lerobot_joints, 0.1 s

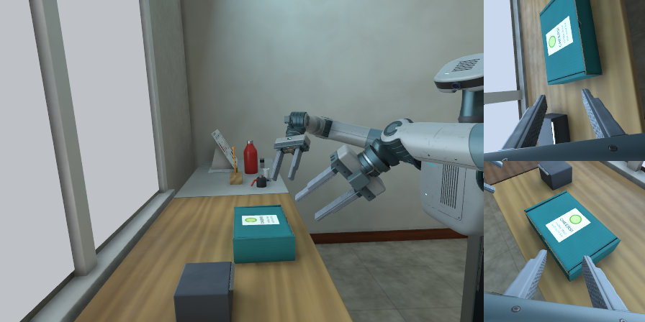R joints 105 53 -88 116 -78 55 17, 606 -124 997, 34 60 -72, 77 -62 -15, 60. L joints 119 60 -102 138 -115 61 -7, 577 190 997, 70 -32 -65, -69 -2 -73, 60. Torso joints 537. Base. Camera 725 885 1248, 2 -98 -18, -100 -1 -5
{"right_j1.pos": 105.3, "right_j2.pos": 53.4, "right_j3.pos": -88.2, "right_j4.pos": 116.2, "right_j5.pos": -78.5, "right_j6.pos": 54.7, "right_j7.pos": 16.6, "right_grip.pos": 47, "left_j1.pos": 118.7, "left_j2.pos": 59.5, "left_j3.pos": -101.6, "left_j4.pos": 138.2, "left_j5.pos": -114.6, "left_j6.pos": 61.1, "left_j7.pos": -7.2, "left_grip.pos": 47, "t1.pos": 537.2, "forward.pos": 0.0, "left.pos": 0.0, "turn_left.pos": 0.0}

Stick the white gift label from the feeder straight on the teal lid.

{"right_j1.pos": 105.4, "right_j2.pos": 53.8, "right_j3.pos": -88.0, "right_j4.pos": 115.8, "right_j5.pos": -77.3, "right_j6.pos": 55.4, "right_j7.pos": 15.8, "right_grip.pos": 47, "left_j1.pos": 119.2, "left_j2.pos": 60.2, "left_j3.pos": -101.7, "left_j4.pos": 138.0, "left_j5.pos": -113.3, "left_j6.pos": 61.0, "left_j7.pos": -8.2, "left_grip.pos": 47, "t1.pos": 537.5, "forward.pos": -0.1, "left.pos": 0.0, "turn_left.pos": 0.0}
